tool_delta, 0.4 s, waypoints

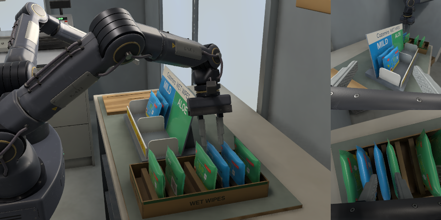R 119 465 900, 9 94 -34, -99 5 -12, 34. L -169 409 1470, 66 19 -72, -74 0 -68, 110. Base. Camera 611, -1 38 92, 100 2 0

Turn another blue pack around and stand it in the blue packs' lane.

R503489506506502487500 L500500500 B500500500
